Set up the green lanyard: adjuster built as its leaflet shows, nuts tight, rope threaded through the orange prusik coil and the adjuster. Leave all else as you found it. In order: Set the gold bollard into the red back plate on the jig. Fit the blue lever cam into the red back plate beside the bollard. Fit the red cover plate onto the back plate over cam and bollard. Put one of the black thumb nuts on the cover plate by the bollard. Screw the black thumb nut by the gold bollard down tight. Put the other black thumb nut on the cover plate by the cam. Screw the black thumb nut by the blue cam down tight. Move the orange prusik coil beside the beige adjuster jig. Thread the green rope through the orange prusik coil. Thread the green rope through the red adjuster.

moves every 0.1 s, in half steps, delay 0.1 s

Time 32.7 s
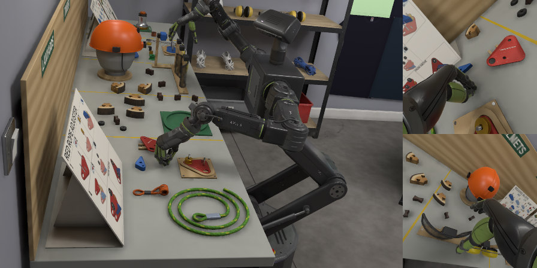C526 R495646791500600500400500500096t515488623i521606624m504606625r487607622l472604602e550641847 L492701596500600500599500516000t515458624i524450625m506449624r490460562l479460556e592659590

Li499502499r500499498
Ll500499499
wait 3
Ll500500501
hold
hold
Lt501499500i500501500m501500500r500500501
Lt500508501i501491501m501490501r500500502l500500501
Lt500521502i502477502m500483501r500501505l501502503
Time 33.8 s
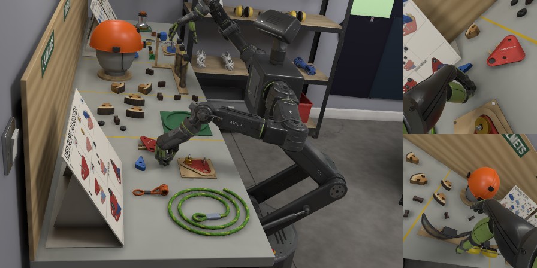C526 R495646791500600500400500500096t515488623i521606624m504606625r487607622l472604602e550641847 L492701596500600500599500516000t515458624i524449626m506448625r490459561l478460555e592659590

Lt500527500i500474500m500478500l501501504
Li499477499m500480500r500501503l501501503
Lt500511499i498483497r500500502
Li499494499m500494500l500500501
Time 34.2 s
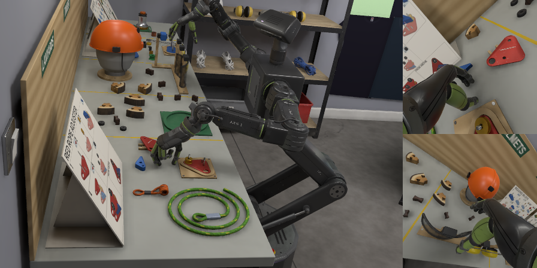C526 R495646791500600500400500500096t515488623i521606624m504606625r487607622l472604602e550641847 L492700596500600500599500516046t515484624i524422626m507424625r490460565l479461559e592659590

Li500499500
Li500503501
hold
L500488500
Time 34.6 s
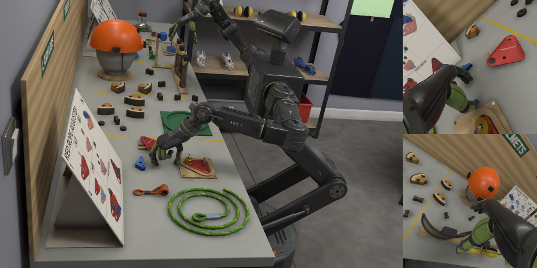C526 R495646791500600500400500500096t515488623i521606624m504606625r487607622l472604602e550641847 L492700596500600500599500516051t515486624i523420625m506421625r490460566l479461560e592659590

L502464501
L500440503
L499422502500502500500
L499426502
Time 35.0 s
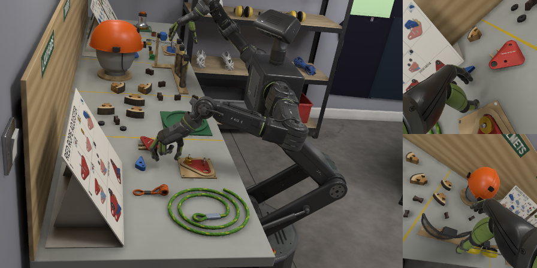C526 R495646791500600500400500500096t515488623i521606624m504606625r487607622l472604602e550641847 L492692596500600500599500516050t515486624i523420626m506421625r490460566l479461560e590658590

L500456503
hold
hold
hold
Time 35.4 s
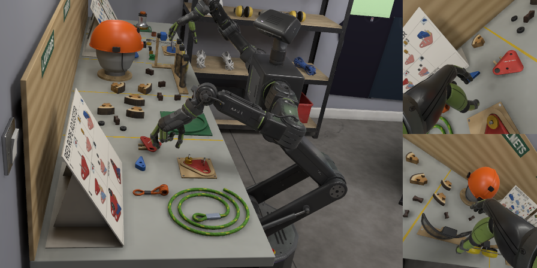C526 R495646791500600500400500500096t515488623i521606624m504606625r487607622l472604602e550641847 L492684597500600500599500515050t515486624i523420626m506421625r490460566l479461560e589657590

hold
L461494486500490500500
L419490472500480500500
L400496467501476498500
L405506470500476500500e415480524
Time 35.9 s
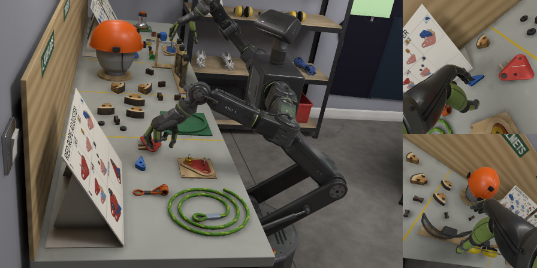C526 R495646791500600500400500500096t515488623i521606624m504606625r487607622l472604602e550641847 L481683593500600501597500524050t515486624i523420626m506421625r490460566l479461560e576654592

L443506480
L482498494499494502500
L501496498
hold
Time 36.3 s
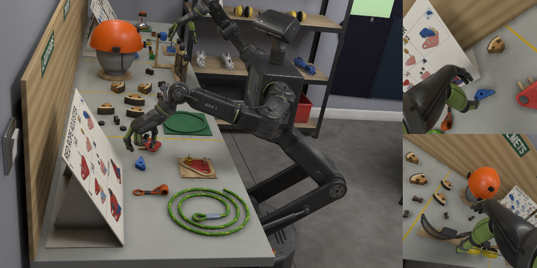C526 R494646791500600500400500500096t515488623i521606624m504606625r487607622l472604602e550641847 L471685589501600501594499533050t515486624i523420626m506421625r490460566l479461560e569653594

L502502501
L504526501497500500500
L506548499
L506548499499500502500
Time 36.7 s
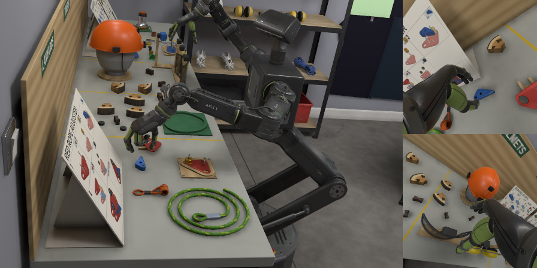C526 R495646791500600500400500500096t515488623i521606624m504606625r487607622l472604602e550641847 L472688589500600500594500533050t515486624i523420626m506421625r490460566l479461560e570654594

L504538498
L503532500
L502528501
L502516501
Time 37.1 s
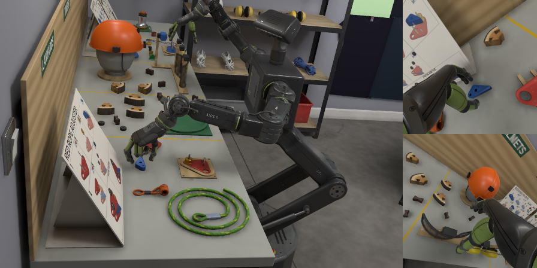C526 R495646791500600500400500500096t515488623i521606624m504606625r487607622l472604602e550641847 L472697589500600499595501533050t515486624i523420626m506421625r490460566l479461560e572657593

hold
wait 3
L502500501
L502504501
L502508501
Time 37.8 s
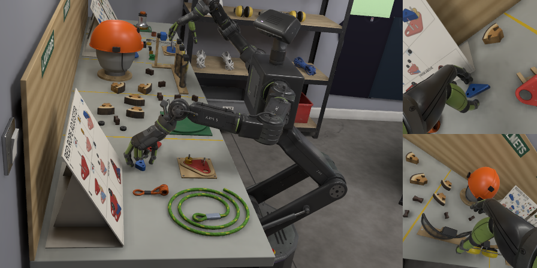C526 R495646791500600500400500500096t515488623i521606624m504606625r487607622l472604602e550641847 L472699589500600500595501533050t515486624i523420626m506421625r490460566l479461560e572657593

L502510501
L502510501
L503508502
L502498501
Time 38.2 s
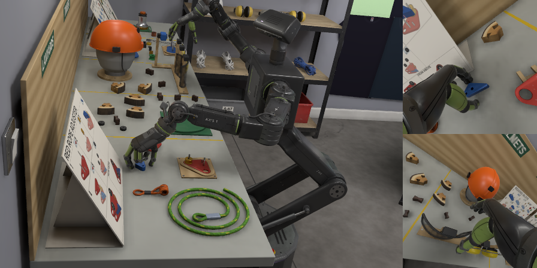C526 R495646791500600500400500500096t515488623i521606624m504606625r487607622l472604602e550641847 L472701589499600500594501533050t515486624i523420626m506421625r490460566l479461560e572658593

hold
hold
hold
hold
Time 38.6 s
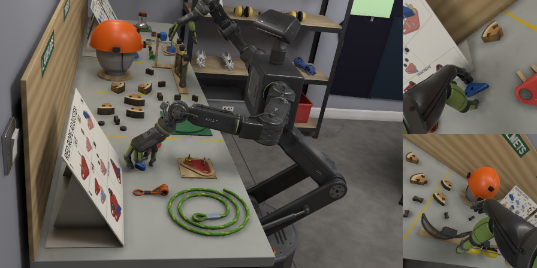C526 R495646791500600500400500500096t515488623i521606624m504606625r487607622l472604602e550641847 L472701589500600500595501533050t515486624i523420626m506421625r490460566l479461560e572658593

hold
L502498501t500495500i500505500m500505500
hold
Li500505500
Lt500496500i500505500m500505500
Lt500496500i500505500m500505500
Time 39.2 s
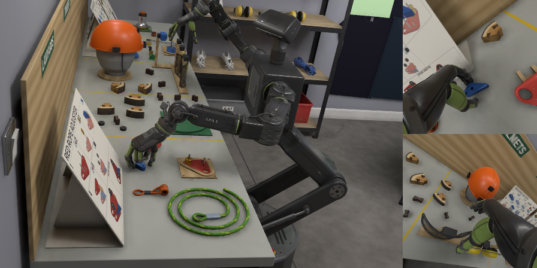C526 R495646791500600500400500500096t515488623i521606624m504606625r487607622l472604602e550641847 L472701589500600500595501533041t515482624i523426626m506426625r490460566l479461560e572658593

Lt500496500i500506500
Lt500496500i500506500m500505500
Lt500495500i500506500m500505500
Lt500495500i500506500
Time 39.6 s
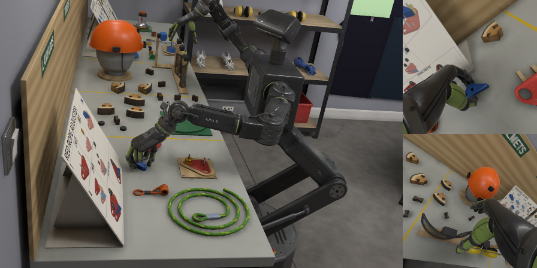C526 R495646791500600500400500500096t515488623i521606624m504606625r487607622l472604602e550641847 L472701589500600500595500533031t515478625i523432626m506432625r490460566l479461560e572658593

Lt500495500i500506500m500505500
Lt500498500i500502500m500501500
Lt501491498i499504498m500503499r500500498l500500499
Lt501484496i499507497m500505497r500500497l501500497
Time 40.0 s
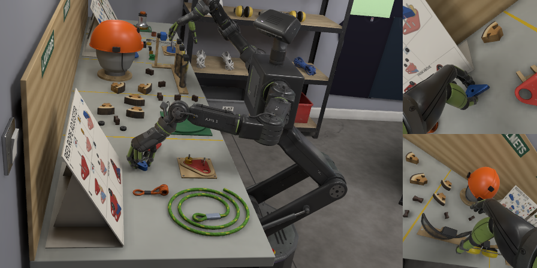C526 R495646791500600500400500500096t515488623i521606624m504606625r487607622l472604602e550641847 L472700589499600500595501533027t515477625i524435626m506435626r490460566l479461560e572658593

Lt502481495i499509497m500507497
Lr500500497
Li499510497m499508497r500500497l501500497
Li498510497
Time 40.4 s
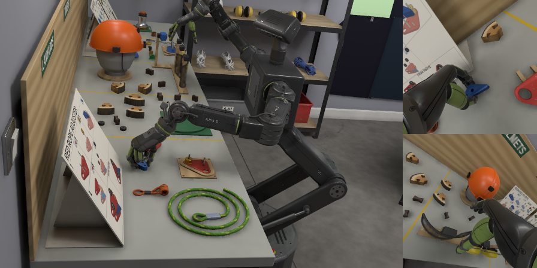C526 R495646791500600500400500500096t515488623i521606624m504606625r487607622l472604602e550641847 L472701589500600500595500533024t515474624i524435625m507435625r490460563l479461557e572658593

Lr500500497
Lt502482495m500507498r500500497l500500498
hold
hold
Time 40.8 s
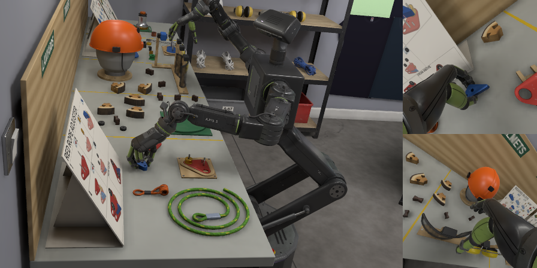C526 R495646791500600500400500500096t515488623i521606624m504606625r487607622l472604602e550641847 L472701589500600500595500533024t515474624i524435625m506436625r491460559l479461554e572658593

L502486501r500499498l500499498
L502472501
L500444503500500500500
L505424504t501483495r499499499l500499499
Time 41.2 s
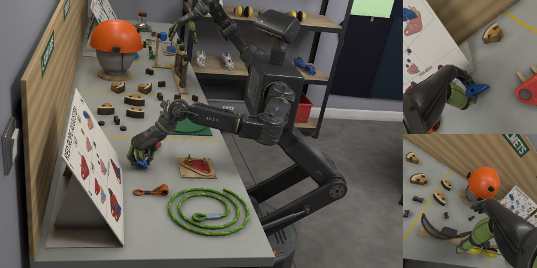C526 R495646791500600500400500500096t515488623i521606624m504606625r487607622l472604602e550641847 L472697589500600499595500533024t515474624i524435625m506436625r491460557l479460552e571656593

L527418508500504500500
L554430515500508500500
L582456521500510500500r500498499l500499500
L599478524500512500500
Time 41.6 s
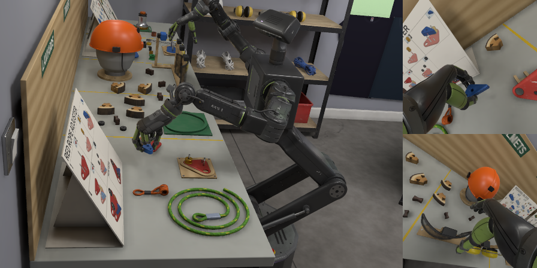C526 R494646791500600500400500500096t515488623i521606624m504606625r487607622l472604602e550641847 L479682591499600499596501530024t515474624i524435625m506436625r490459556l478459551e579655591

L608492526501512498500
L607500527501514498500
L606508529500514500500
L606516529501514498500
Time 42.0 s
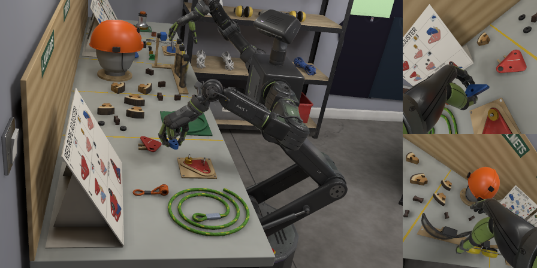C526 R495646791500600500400500500096t515488623i521606624m504606625r487607622l472604602e550641847 L502681596499600499598501521024t515474624i524435625m506436625r490457556l478458551e600659590

Re502500501 L606520529501514498500e598530513
L597520527501512498500e588534519
L560512520501508498500
L521506508
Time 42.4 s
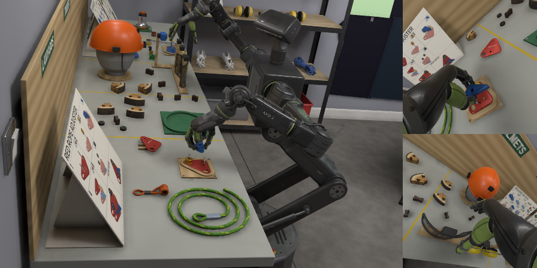C526 R495646791500600500400500500096t515488623i521606624m504606625r487607622l472604602e550641847 L523685602499600499599501512024t515474624i524435625m506436625r490457556l478458551e617665593

hold
hold
hold
hold
